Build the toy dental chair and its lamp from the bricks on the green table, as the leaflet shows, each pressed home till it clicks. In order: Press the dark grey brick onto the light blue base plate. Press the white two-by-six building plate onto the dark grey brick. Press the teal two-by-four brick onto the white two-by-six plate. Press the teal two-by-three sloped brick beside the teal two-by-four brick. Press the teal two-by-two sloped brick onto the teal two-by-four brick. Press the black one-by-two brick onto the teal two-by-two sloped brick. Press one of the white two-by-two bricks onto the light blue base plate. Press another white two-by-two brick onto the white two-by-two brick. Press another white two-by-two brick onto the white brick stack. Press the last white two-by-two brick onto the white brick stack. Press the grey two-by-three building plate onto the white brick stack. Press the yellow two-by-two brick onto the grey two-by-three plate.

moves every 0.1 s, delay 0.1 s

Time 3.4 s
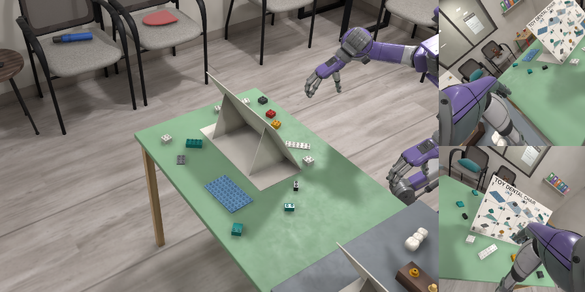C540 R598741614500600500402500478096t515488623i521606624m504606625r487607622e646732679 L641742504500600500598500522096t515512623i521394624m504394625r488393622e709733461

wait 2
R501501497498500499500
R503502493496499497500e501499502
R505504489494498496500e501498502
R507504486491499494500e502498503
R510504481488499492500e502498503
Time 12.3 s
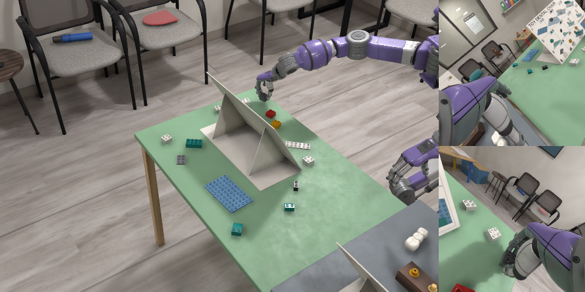C540 R549783673500600500430500571026t515525624i524565626m506566625r490540562e639722672 L641742504500600500598500522096t515512623i521394624m504394625r488393622e709733461

R514492469500481500500r500501497e512493516
R515493467500481500500e510495513
R515494468500481499500r500501497
R515494467499481499500
R514494468499482499500
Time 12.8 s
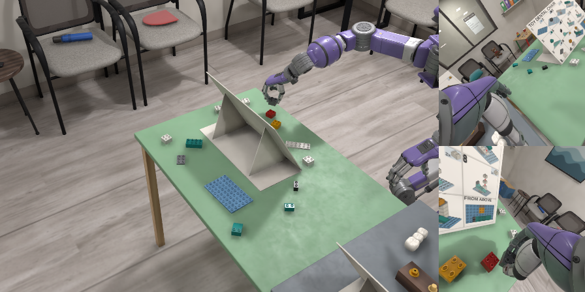C540 R557778656500600501409500542026t515525624i523565625m506566625r490541558e646718681 L641742504500600500598500522096t515512623i521394624m504394625r488393622e709733461

R514494467499481500500r500501499
R514494468500481500500
R515495469500481499500e503496503
R515494468499481499500e502495502
R515494468499481500500e501497501
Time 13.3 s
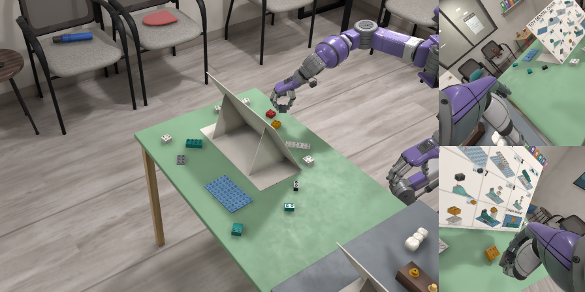C540 R565775638500600501400500507026t515525624i523565625m506566625r490542556e648717684 L641742504500600500598500522096t515512623i521394624m504394625r488393622e709733461

R514494468500482500500e498498498
R514494469500482500500e497498497
R513495471500483499500e497498497
R510496477499487499500e497499497
R508497483499490500500e498500498
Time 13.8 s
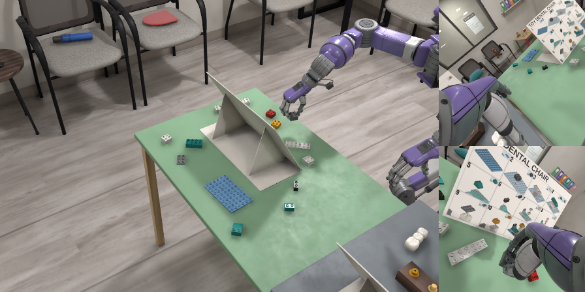C540 R573772621500600501404500472026t515525624i523565625m506566625r490542556e647716683 L641742504500600500598500522096t515512623i521394624m504394625r488393622e709733461

R504498491e499499499
R501500497500499500500
R500500500
hold
hold
hold
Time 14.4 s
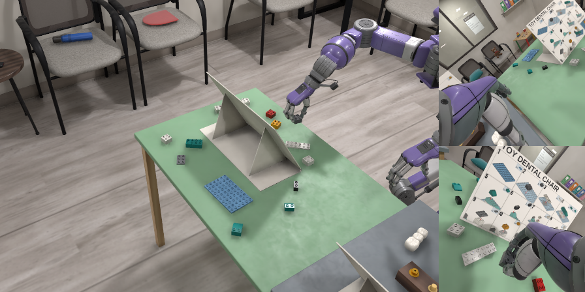C540 R575771616500600500407500464026t515525624i523565625m506566625r490542556e646716682 L641742504500600500598500522096t515512623i521394624m504394625r488393622e708733461

hold
B500499500
B500497501
B500496502
B501495502
B501494503
B501493503
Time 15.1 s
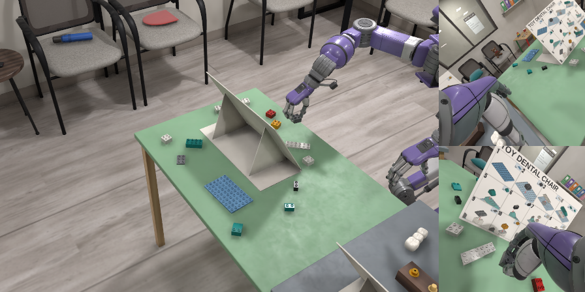C540 R574771617500600500407500463026t515525624i523565625m506566625r490542556e645716683 L641742505500600500597500522096t515512623i521394624m504394625r488393622e709733463

B500491504
Rt503534487i498482494r500501500 B501490504
B501489505
B501488505
B501486506
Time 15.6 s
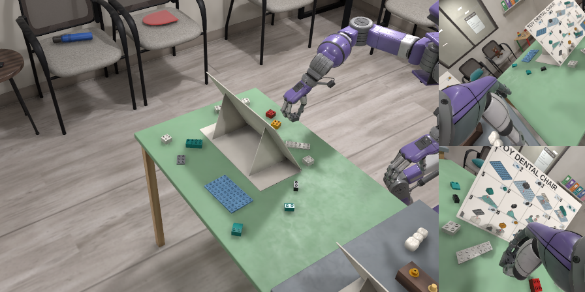C540 R572771619500600500407500462026t515525624i524565625m506566625r490543556e642716686 L641742508500600500597500524096t515512623i521394624m504394625r488393622e709733467

B501485506
B501484507
B502483507
B502483508
B502481508
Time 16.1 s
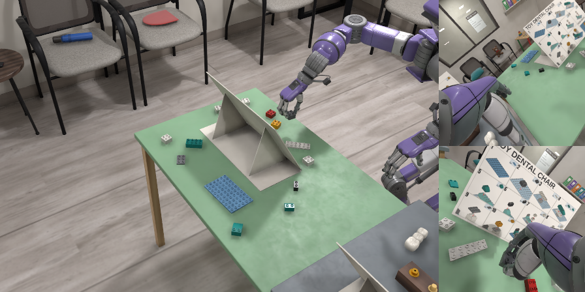C540 R569771623500600500408500460026t515525624i524565626m506566625r490543556e637716692 L641742514500600500596500526096t515512623i521394624m504394625r488393622e709733474

B502479509
B502478509
B502478510
B502477510
B502476510
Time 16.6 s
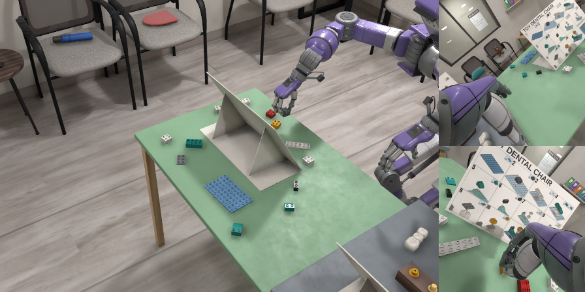C540 R564771628500600500410500457026t515525624i524565626m506566625r490543556e630716699 L639742521500600500596500530096t515512623i521394624m504394625r488393622e710733484

B502474511
B502473512
B503473512
B503472512
B503471512
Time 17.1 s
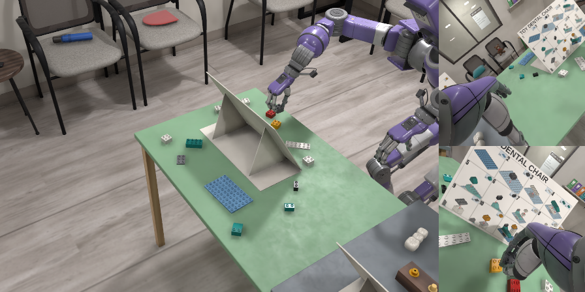C540 R558771634500600500412500453026t515525624i524565626m506566625r490543556e621716708 L638742531500600500594500534096t515512623i521394624m504394625r488393622e710733497

B503469513
B503469513
B503469513
B503468514
B503467514
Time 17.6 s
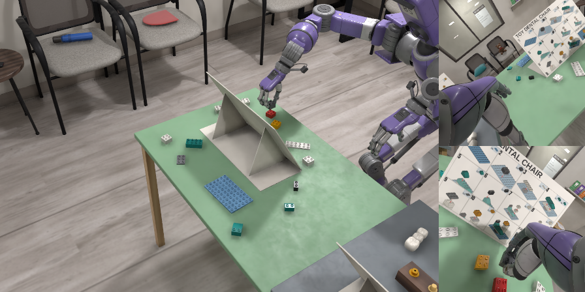C540 R550771641500600500414500448026t515525624i524565626m506566625r490543556e610716718 L635742542500600500592500538096t515512623i521394624m504394625r488393622e709733511

B503466514
B503465515
B503465516
B504464516
B504464515
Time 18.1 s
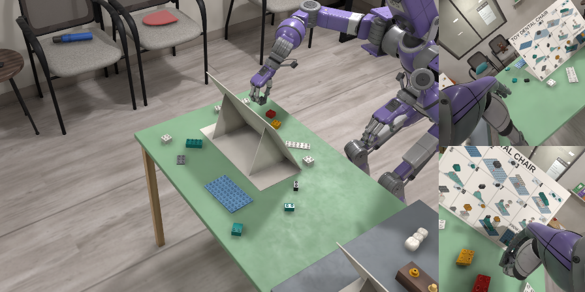C540 R542771648500600500417500444026t515525624i524565626m506566625r490543556e596716729 L632742554500600500590500544096t515512623i521394624m504394625r488393622e707733528

B504463516
B503462516
B503462516
B504462516
B504461517
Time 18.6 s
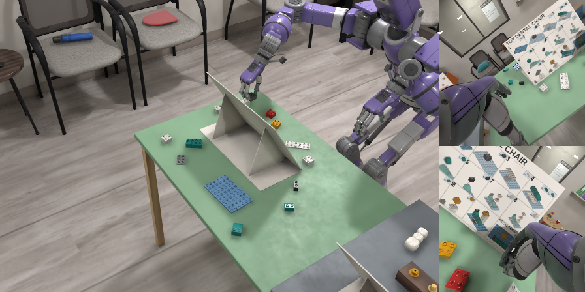C540 R532771656500600500421500439026t515525624i524565626m506566625r490543556e581716739 L628742567500600500587500549096t515512623i521394624m504394625r488393622e704733546

B504460517
B504459517
B504461517
B504461517
B504459518
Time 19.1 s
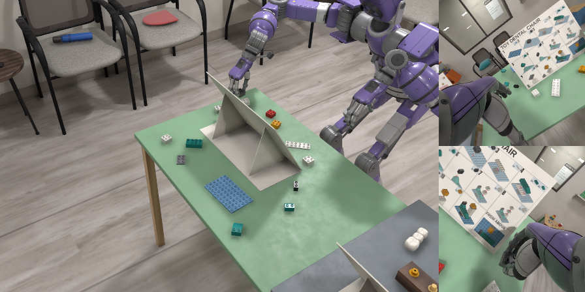C540 R520771663500600500425500434026t515525624i524565626m506566625r490543556e564716749 L622742581500600500584500555096t515512623i521394624m504394625r488393622e699733564

B504459518
B504459517
B504460517
B504460518
B504459518
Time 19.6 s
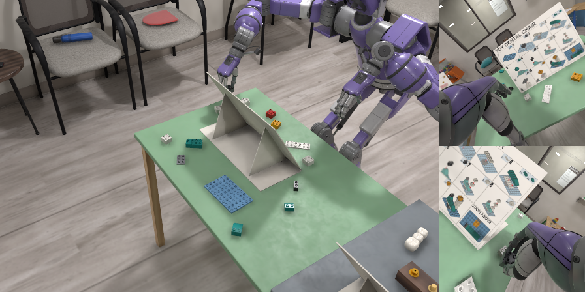C540 R508771669500600500430500429026t515525624i524565626m506566625r490543556e546716759 L615742594500600500580500560096t515512623i521394624m504394625r488393622e694733583

B504459517
B504459517
B504459517
B504460517
B504460517
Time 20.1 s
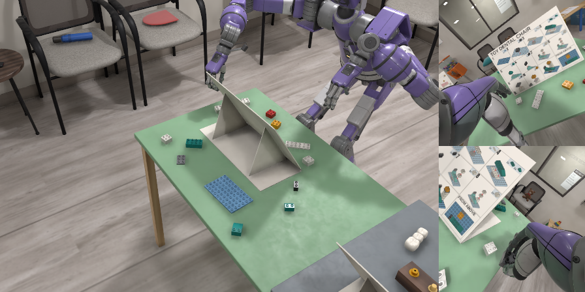C540 R496771675500600500435500424026t515525624i524565626m506566625r490543556e528716767 L607742607500600500576500565096t515512623i521394624m504394625r488393622e687733602

B504459518
B504460518
B504460517
B504460517
B503462516
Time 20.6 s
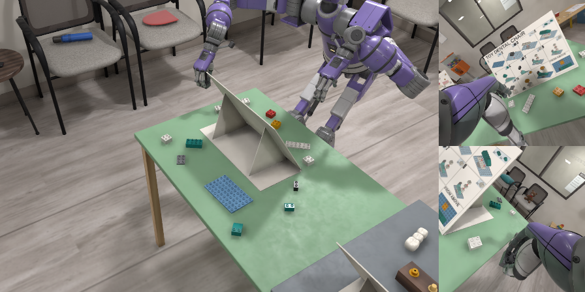C540 R483771679500600500440500420026t515525624i524565626m506566625r490543556e509716773 L599742620500600500571500570096t515512623i521394624m504394625r488393622e678733619

B503462516
B504462516
Rt505534487i497481494 B504463516
B504463516
B504463516
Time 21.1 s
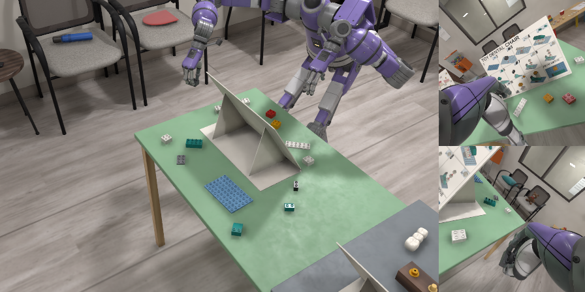C540 R471771683500600500445500416026t515525624i524565626m506566625r490543556e491716779 L590742631500600500567500575096t515512623i521394624m504394625r488393622e670733635

B503463516
B503464516
B503466515
B503466514
B503467514
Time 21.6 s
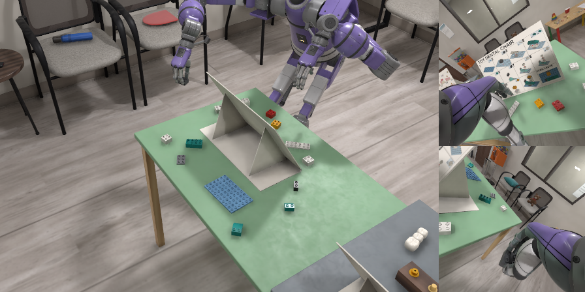C540 R459771686500600500450500413026t516525624i523565626m506566625r490543556e473716782 L582742641500600500562500579096t515512623i521394624m504394625r488393622e660733650

B504467514
B503469513
B503469513
B503470513
B503471513
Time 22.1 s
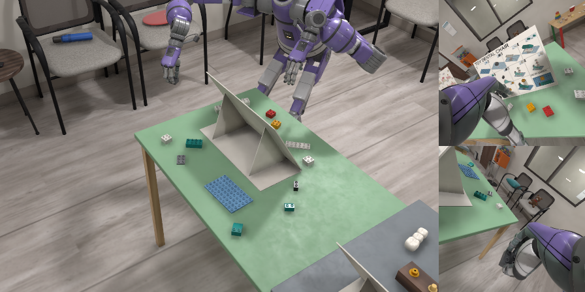C540 R448771688500600500455500411026t516525624i523565626m506566625r490543556e457716785 L573742649500600500558500582096t515512623i521394624m504394625r488393622e651733663

B503472512
B502473512
B502474511
Rt503534487i498481493m500485494 B502474511
B503475511
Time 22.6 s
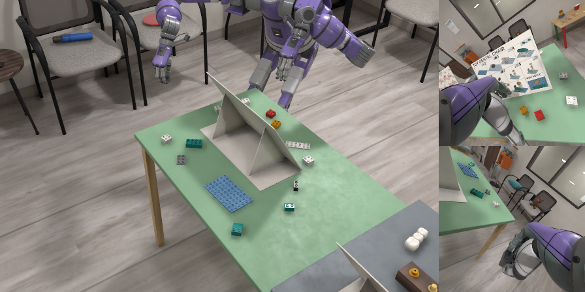C540 R439771689500600500459500409026t516525624i523565626m506566625r490543556e443716786 L565742657500600500554500584096t515512623i521394624m504394625r488393622e643733674

B502476510
B502477510
B502478509
B502480508
B502481508
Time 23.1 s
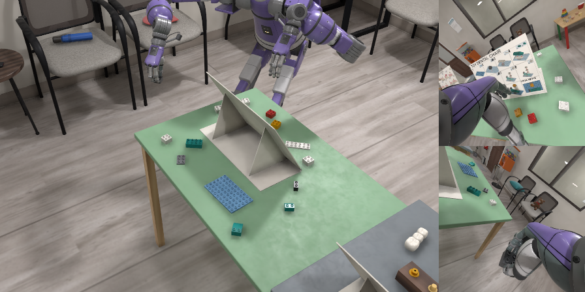C540 R431771690500600500463500407026t515525624i525565626m507566625r490543556e432716787 L559742662500600500550500586096t515512623i521394624m504394625r488393622e635733682

B502482508
B501483508
B501484507
B501485506
B501486506
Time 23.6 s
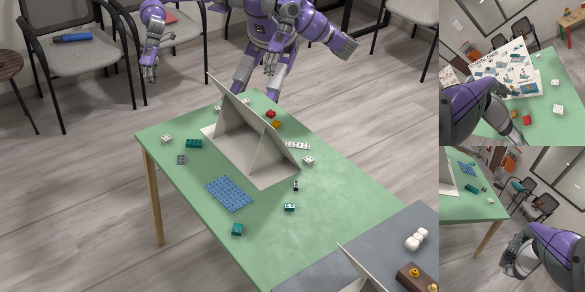C540 R425771690500600500466500406026t515525624i525565626m507566625r490543556e423716787 L554742666500600500548500588096t515512623i521394624m504394625r488393622e630733689

B501487506
B501489505
Rt505534487 B501490504
B501491504
B501492503
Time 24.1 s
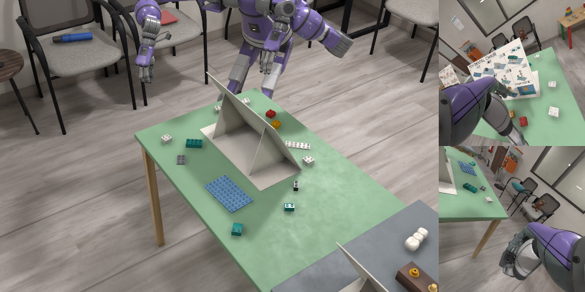C540 R421771690500600500467500405026t515525624i525565626m507566625r490543556e417716788 L550742669500600500546500589096t515512623i521394624m504394625r488393622e626733693

B501494502
B500495502
B500496502
hold
hold
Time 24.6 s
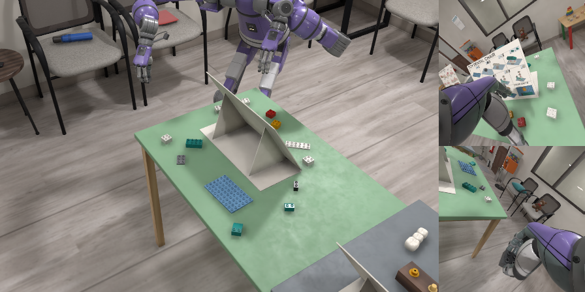C540 R419771690500600500468500405026t515525624i525565626m507566625r490543556e414716788 L548742670500600500545500589096t515512623i521394624m504394625r488393622e623733695

B501498502
B503496506
R499501500 B506492511
Rt506534487i496481493 B509488517
B512484522
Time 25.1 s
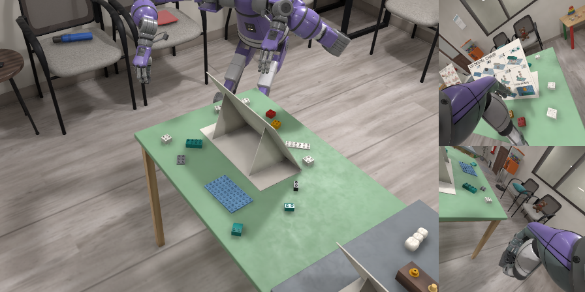C540 R419771688500600500470500405026t515525624i525565626m507566625r490543556e412716785 L548742670500600500544500590096t515512623i521394624m504394625r488393622e623733696

B515481527
B518478533
B520475537
B522472541
B524469545
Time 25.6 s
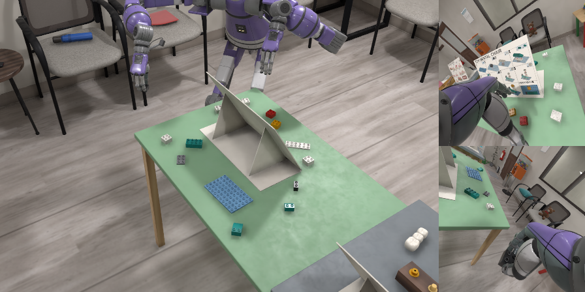C540 R418771671500600500481500402026t517525624i523565626m507565625r490543556e400716767 L549742668500600500533500594096t515512623i521394624m504394625r488393622e620733702

B526468547
B527467549
Rt502535487 B528466552
B529465553
B530464554
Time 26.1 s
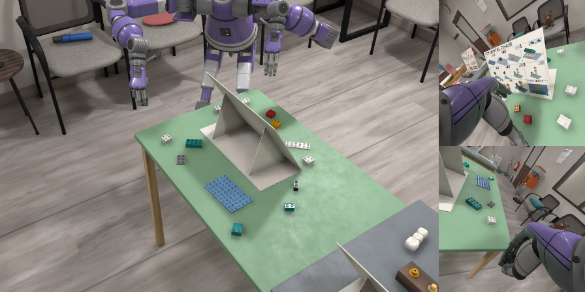C540 R422771644500600500499500400026t517525624i523565626m507565625r490543556e386716735 L550742665500600500515500599096t515512623i521394624m504394625r488393622e615733712

B530464554
B529464553
B528465551
B528467550
B527468548
